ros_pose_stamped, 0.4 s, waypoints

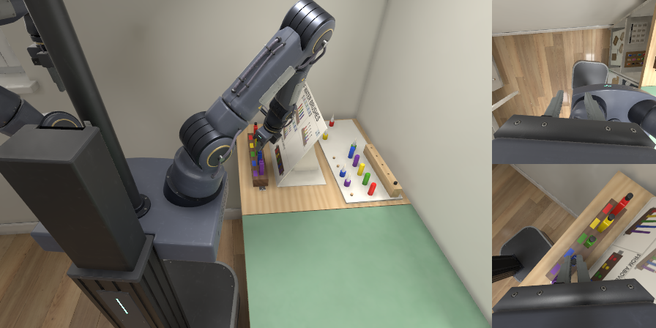R 364 -320 124, 23 33 -92, 81 -59 -1, 10. L 235 235 422, 0 0 -100, 0 -100 0, 40. Base. Camera -495 -352 806, 74 8 -67, 9 -100 -2
right_pose: {position: {x: 0.3645, y: -0.3196, z: 0.1239}, orientation: {x: -0.872, y: -0.445, z: -0.180, w: 0.095}}
right_gripper: {position: 0.0098}
left_pose: {position: {x: 0.2353, y: 0.2351, z: 0.4223}, orientation: {x: 1.000, y: 0.000, z: -0.002, w: 0.002}}
left_gripper: {position: 0.0405}
base: {forward: 0.0000, left: 0.0000, turn_left: 0.000}

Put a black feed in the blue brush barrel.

right_pose: {position: {x: 0.3646, y: -0.3189, z: 0.1224}, orientation: {x: -0.872, y: -0.445, z: -0.179, w: 0.095}}
right_gripper: {position: 0.0253}
left_pose: {position: {x: 0.2354, y: 0.2349, z: 0.4224}, orientation: {x: 1.000, y: 0.000, z: -0.002, w: 0.002}}
base: {forward: 0.0001, left: 0.0000, turn_left: 0.000}
